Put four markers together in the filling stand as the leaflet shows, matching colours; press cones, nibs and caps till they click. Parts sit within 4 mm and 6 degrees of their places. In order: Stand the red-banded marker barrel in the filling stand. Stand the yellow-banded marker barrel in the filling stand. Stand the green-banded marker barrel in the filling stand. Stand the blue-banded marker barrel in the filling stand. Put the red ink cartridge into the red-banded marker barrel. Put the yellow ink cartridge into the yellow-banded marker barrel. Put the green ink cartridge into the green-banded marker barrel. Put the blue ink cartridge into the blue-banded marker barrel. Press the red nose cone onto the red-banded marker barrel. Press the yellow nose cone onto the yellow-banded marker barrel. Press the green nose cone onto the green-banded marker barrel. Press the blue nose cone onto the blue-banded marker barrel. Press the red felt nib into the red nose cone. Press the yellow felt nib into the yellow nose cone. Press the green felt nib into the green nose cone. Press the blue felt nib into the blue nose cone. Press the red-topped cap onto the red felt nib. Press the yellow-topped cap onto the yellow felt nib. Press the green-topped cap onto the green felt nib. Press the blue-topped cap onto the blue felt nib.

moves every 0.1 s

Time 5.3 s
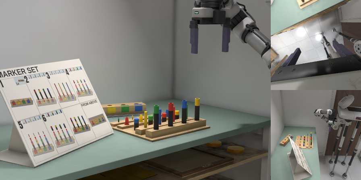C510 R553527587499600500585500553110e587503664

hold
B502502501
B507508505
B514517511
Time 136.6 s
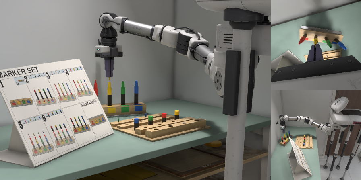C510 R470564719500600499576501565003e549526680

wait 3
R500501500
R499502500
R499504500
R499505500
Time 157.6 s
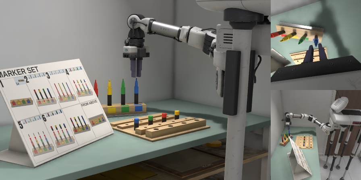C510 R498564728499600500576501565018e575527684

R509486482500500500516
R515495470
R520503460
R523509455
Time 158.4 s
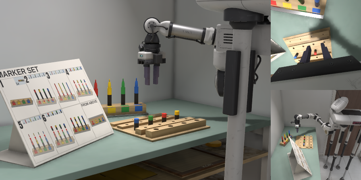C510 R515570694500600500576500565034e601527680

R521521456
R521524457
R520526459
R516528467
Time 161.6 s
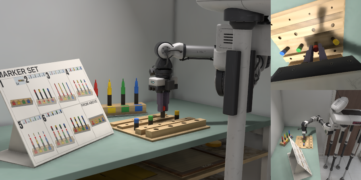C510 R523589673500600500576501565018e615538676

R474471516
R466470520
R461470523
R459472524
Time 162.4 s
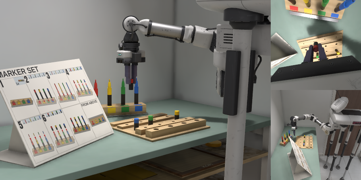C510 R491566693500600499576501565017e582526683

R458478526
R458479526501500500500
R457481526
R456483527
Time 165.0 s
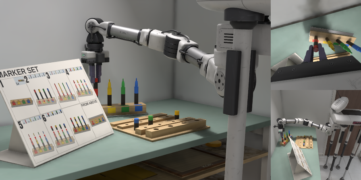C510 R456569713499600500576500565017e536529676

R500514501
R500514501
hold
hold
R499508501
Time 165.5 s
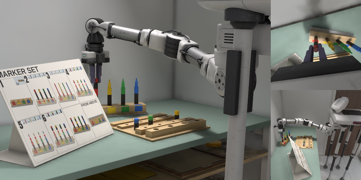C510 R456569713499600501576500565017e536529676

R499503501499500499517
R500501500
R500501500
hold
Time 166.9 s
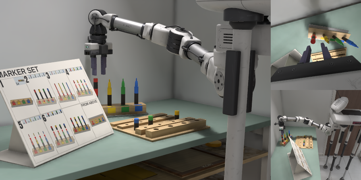C510 R462560711500600500576500565034e542524677

R550502482
R552506481
R552510481
R552512481
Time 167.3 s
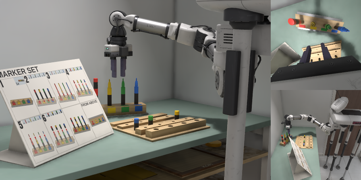C510 R483563704500600500576500565034e569524683

R552513481
R552513481e557504496
R551515481500500500500
R551516481
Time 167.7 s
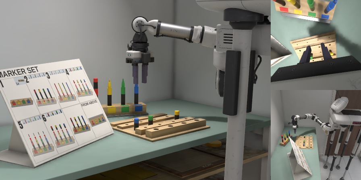C510 R502568697500600500576500565034e593526682

R551517481
R550518482
R549521482
R547523482
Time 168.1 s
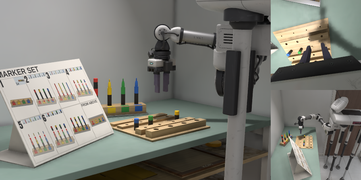C510 R526576688500600500576500565034e615531675

R539524485
R528524490
R515521495
R505517498
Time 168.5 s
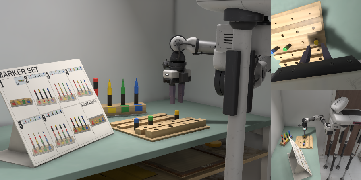C510 R538586683500600500576500565034e627538669

R500511499
R500506500
hold
hold
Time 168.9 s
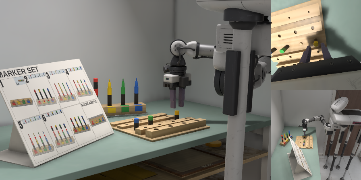C510 R539589683500600500576500565034e628539669

hold
R500509501
R500518501
R500519500
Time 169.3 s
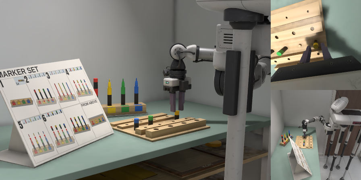C510 R539593683500600500576500565034e628541669

R500514500
R500509500
R500505500500500500466
R500502500
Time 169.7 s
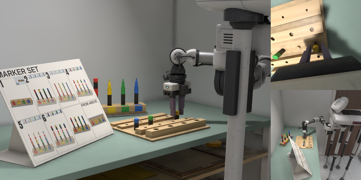C510 R539597683500600500576500565034e628543669

R500501500
R500501500
hold
hold
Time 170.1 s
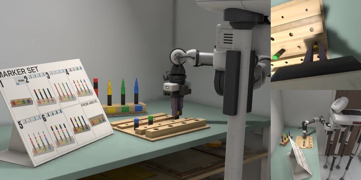C510 R539598683500600500576500565017e628543669

hold
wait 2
R500491500
R499481500
R493474503
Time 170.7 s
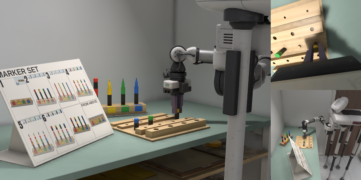C510 R539594683500600500576500565017e628541669

R485472508
R474471514
R466470518
R461470520
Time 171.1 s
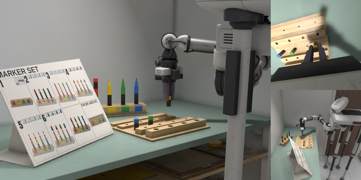C510 R531583687500600500576500565017e617535675

R460471520
R459474520
R459475521
R458476522
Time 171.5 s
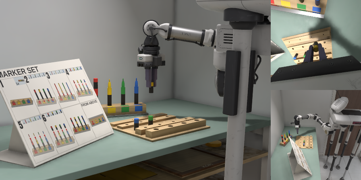C510 R511570697501600499576500565017e598528681

R458476522
R458478522500500500500
R457479522
R456480523
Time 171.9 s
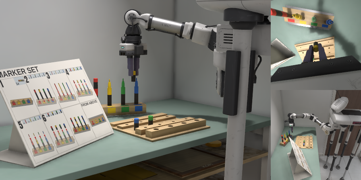C510 R493560707500600499576500565017e577523683

R456481523
R457486522
R460490521
R471500516
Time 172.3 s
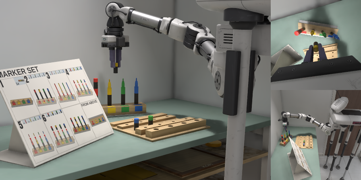C510 R475553716500600499576501565017e553520679

R482508510
R492514506
R498513502
R501510500
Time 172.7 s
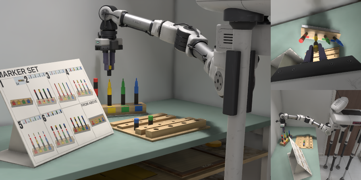C510 R470556719500600500576500565017e547523678

R500505500
R500502500
R500501500
hold
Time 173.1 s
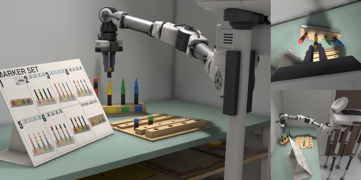C510 R470558719500600500576500565017e548523679

hold
hold
R500508500
R500516499
R501521500
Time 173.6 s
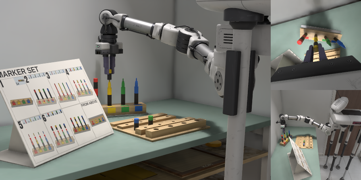C510 R470562718500600500576500565017e549525680

R500520500
R500517500
R500513500
R500510500
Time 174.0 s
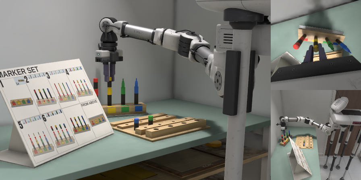C510 R470569718500600500576500565017e550528681

R500509500
R500512500
R500514501
hold
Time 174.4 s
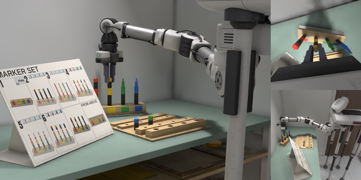C510 R470569718499600501576500565017e551529681

hold
R499507500
R499502500499500499517
R500501500
R500500500
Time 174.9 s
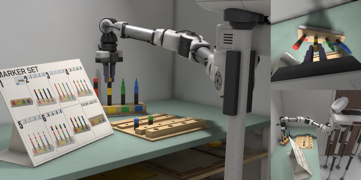C510 R470569718500600500576500565017e550529681

hold
hold
R500500500
hold
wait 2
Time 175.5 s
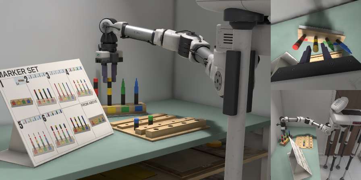C510 R470569718500600500576500565034e550529681

R500490500
R501480500
R503477496
R507481490
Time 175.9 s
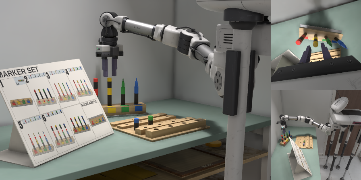C510 R471562717500600500576500565034e550526680

R516489479
R524497468
R529504461
R530509458
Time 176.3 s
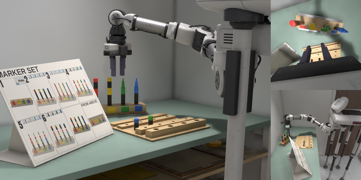C510 R481561703500600500576500565034e564524682

R531513457
R531514457
R531516458e538502499
R531518458
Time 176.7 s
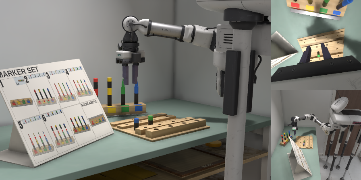C510 R492567688500600500576500565034e581525683

R530519458500500500500
R529520458
R529523460
R528525462
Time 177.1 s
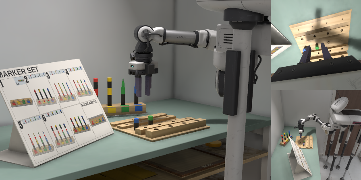C510 R507577668500600501576500565034e594527682

R522527469
R515526478
R508522489
R503516496
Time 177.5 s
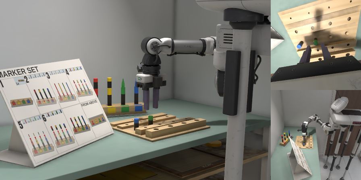C510 R512587661500600500576500565034e600532681

R500510499
R499506500
hold
hold
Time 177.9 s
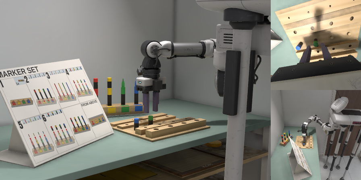C510 R512589661500600500576500565034e600533681

hold
R500509500
R499518500
R499519500
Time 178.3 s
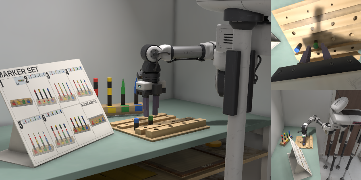C510 R512593661500600500576500565034e600535682

R499515500
R500509500
R500505500500500500466
R500503500
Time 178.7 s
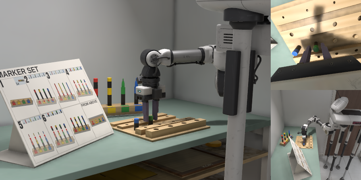C510 R512598661500600500576500565033e600537682

hold
hold
hold
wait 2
R500491500
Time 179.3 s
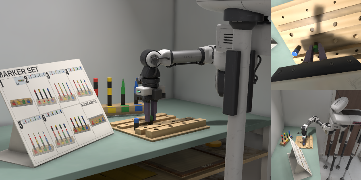C510 R512598661500600500576500565017e599537682

R500480501
R497472508
R493469518
R488468528
